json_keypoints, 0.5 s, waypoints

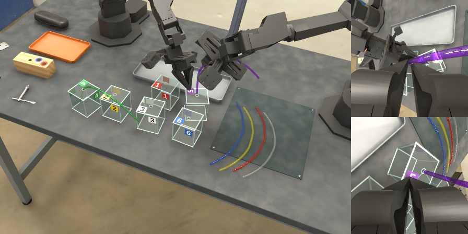R 294 -20 91, 22 49 -84, 42 73 53, 0. L 301 32 203, -29 -57 -77, -10 81 -57, 5. Camera 1035 320 826, -61 -31 -73, -49 87 3
{"right": {"points": [268.0, -79.0, 192.0, 289.6, -27.5, 85.3, 298.1, -12.9, 96.0]}, "left": {"points": [335.6, 100.8, 294.9, 299.9, 41.9, 195.9, 302.3, 21.9, 210.0]}}

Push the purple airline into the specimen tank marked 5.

{"right": {"points": [267.9, -78.8, 192.4, 289.5, -27.7, 85.5, 298.1, -13.1, 96.1]}, "left": {"points": [338.2, 101.7, 280.7, 301.8, 41.7, 182.8, 304.0, 24.1, 195.1]}}
